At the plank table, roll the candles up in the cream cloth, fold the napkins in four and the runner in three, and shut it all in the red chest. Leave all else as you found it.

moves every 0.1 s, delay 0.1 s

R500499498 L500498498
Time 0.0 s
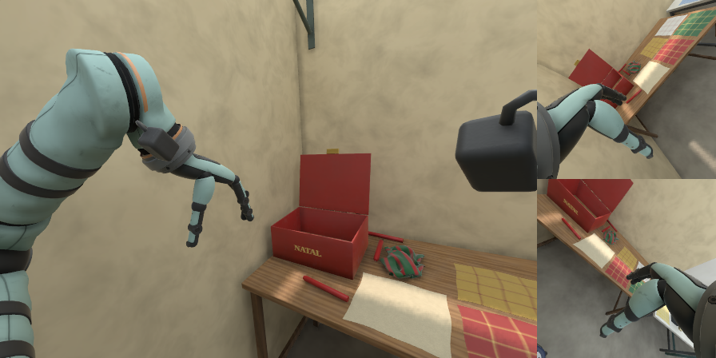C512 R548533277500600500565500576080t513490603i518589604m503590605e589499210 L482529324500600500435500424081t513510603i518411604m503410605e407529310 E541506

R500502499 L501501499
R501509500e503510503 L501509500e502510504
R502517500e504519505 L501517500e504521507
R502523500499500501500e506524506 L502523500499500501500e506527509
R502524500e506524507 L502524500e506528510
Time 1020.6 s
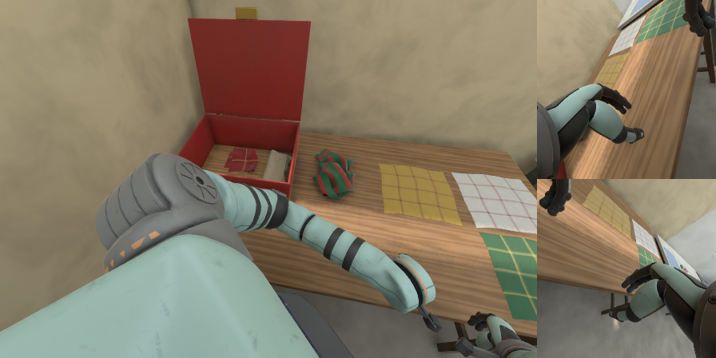C550 R606645262500600500570500572039t513514605i518566605m503566605e586607170 L576645292500600500430500429040t513487605i518434605m503434606e499608321 E554549

hold
E493501
E471502
E438503
E405505
E380506
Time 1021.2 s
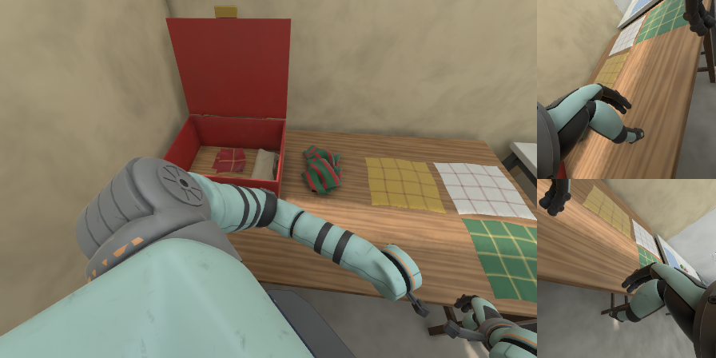C551 R600645278500600500557500582039t513514605i518566605m503566605e595607185 L565645304500600500443500418040t513487605i518434605m503434606e485608319 E545549

E368507
E370507
E388506
E418505
E453503
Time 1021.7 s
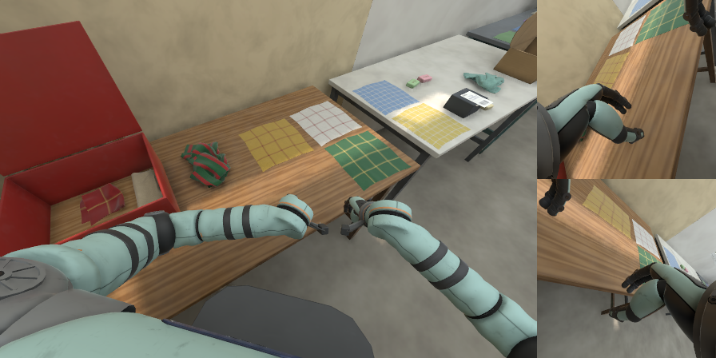C553 R549644331500600500494500600039t513514605i518566605m503566605e603606254 L506644328500600500506500400040t513487605i518434605m503434606e433607291 E507551

hold
hold
hold
hold
hold
hold
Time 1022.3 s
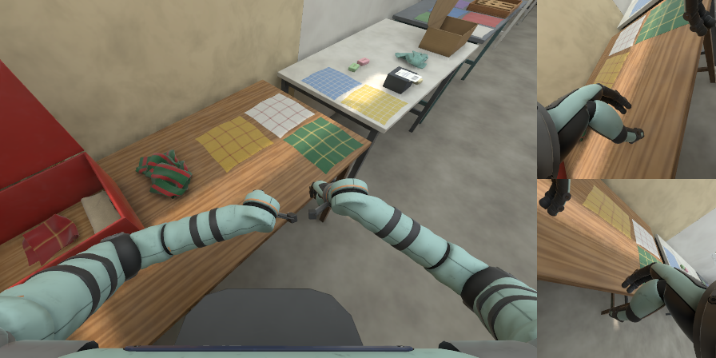C554 R538644336500600500483500598039t513514605i518566605m503566605e600606266 L495644329500600500517500401040t513487605i518434605m503434606e427607283 E500552

hold
B502496503
B506489507
B509483511
B512477515
B516470520
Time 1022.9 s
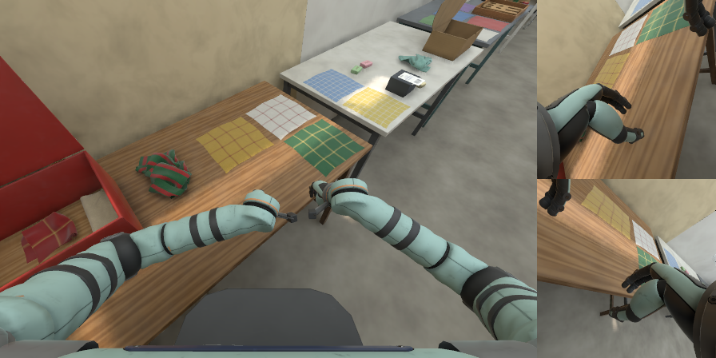C554 R538644336500600500483500598039t513514605i518566605m503566605e601606267 L495644329500600500517500401040t513487605i518434605m503434606e428607284 E500552

B519465524
B522460527
B525455530
B527451532
B529447535
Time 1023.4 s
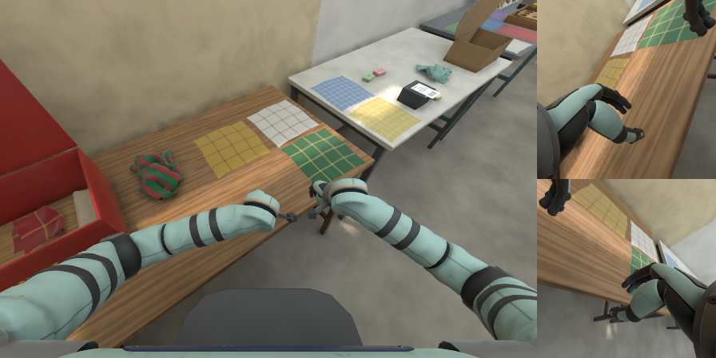C554 R538644336500600500483500598039t513514605i518566605m503566605e600606267 L495644329500600500517500401040t513487605i518434605m503434606e428607284 E500552

R501499500 B531444538
B533442539
B534441540
B534440541
B534439541
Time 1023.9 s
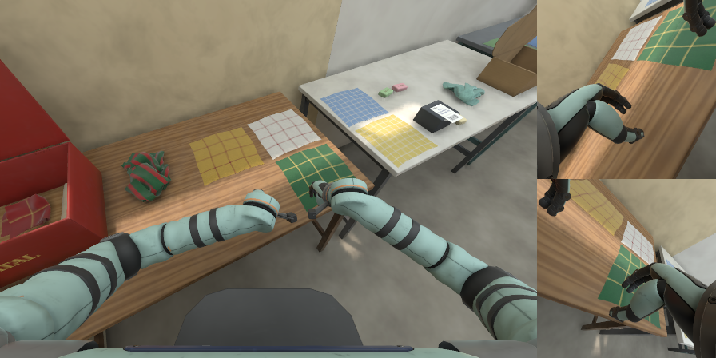C554 R537644336500600500483500598039t513514605i518566605m503566605e599606267 L495644329500600500517500401040t513487605i518434605m503434606e427607284 E500552

B534439540
B534440540
B532442539
B530445537
B529448535
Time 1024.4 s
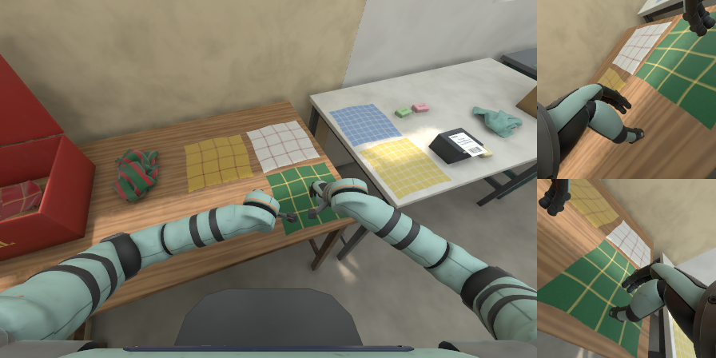C554 R537644336500600500483500598039t513514605i518566605m503566605e599606266 L494644329500600500517500401040t513487605i518434605m503434606e426607283 E500552

B527452532
B525456530
B522461527
B519466523
B515471518
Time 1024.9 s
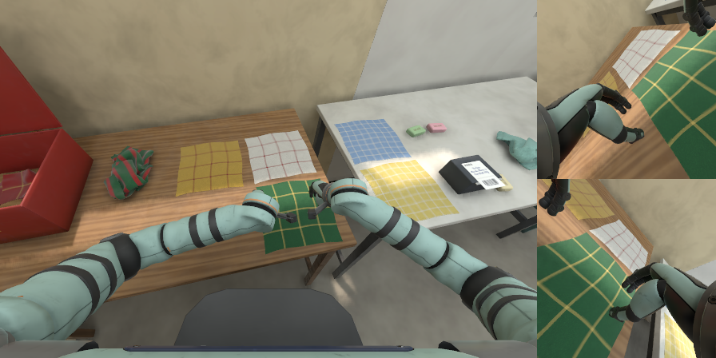C554 R537644336500600500483500598039t513514605i518566605m503566605e598606266 L494644328500600500517500401040t513487605i518434605m503434606e426607283 E500552

B512477515
B509484511
B505491506
hold
hold
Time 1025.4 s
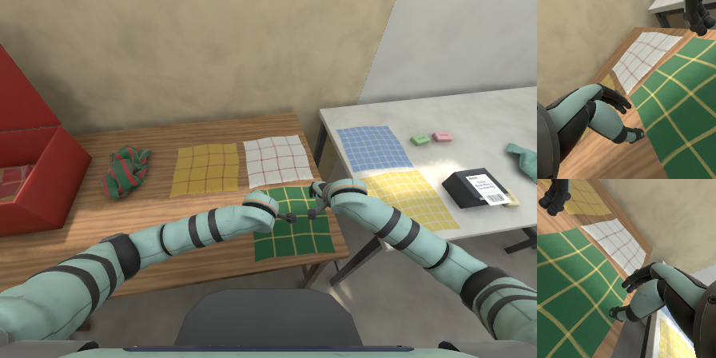C554 R537644335500600500483500598039t513514605i518566605m503566605e598606266 L494644328500600500517500401040t513487605i518434605m503434606e426607282 E500552

hold
hold
hold
hold
hold
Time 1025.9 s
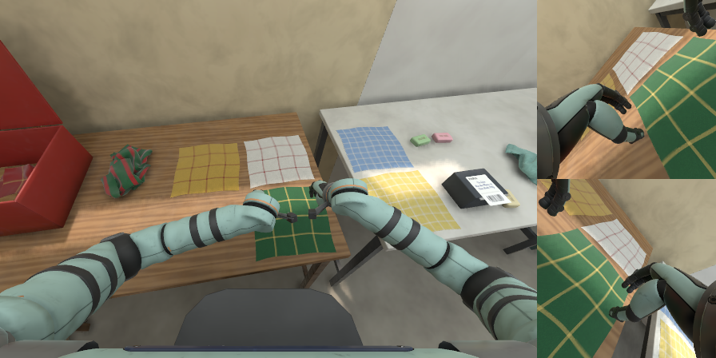C554 R538644336500600500483500598039t513514605i518566605m503566605e599606266 L495644329500600500517500401040t513487605i518434605m503434606e427607283 E500552

hold
R499500499 L499500499
R501508499500502500500 L501508501500501500500
R504517498500503500500 L504517503500503500500
R506525498500504500500 L506525504500504500500
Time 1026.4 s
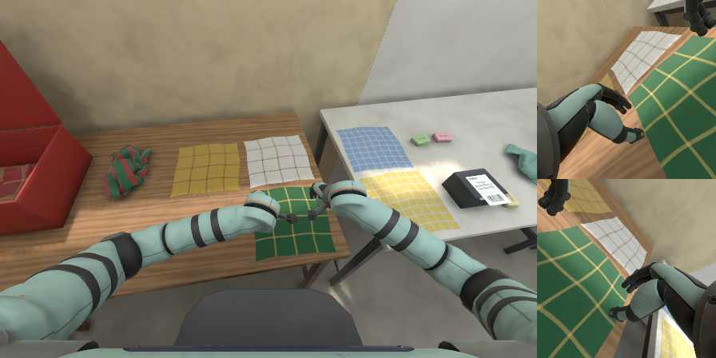C554 R539649336500600500485500599039t513514605i518566605m503566605e599607265 L496649330500600500515500401040t513487605i518434605m503434606e428607284 E500552

R506528499501505500500 L507528505500505499500
R505523499501504500500 L506523505500504499500e504495507
R503516499 L504516503500503500500
R501512499500501500500 L501512501
R500510499 L500510499
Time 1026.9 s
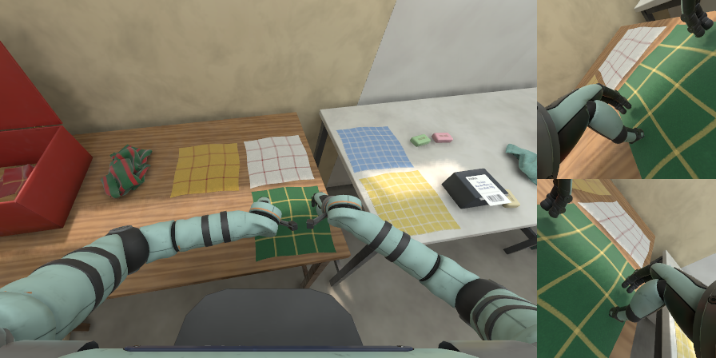C554 R541661336500600500491500600039t513514605i518566605m503566605e597610261 L499661332499600500509500400040t513487605i518434605m503434606e430605286 E500552

R499507498 L499506499
R499503499 L499503499
L499501499
R500499499 L500500499
hold
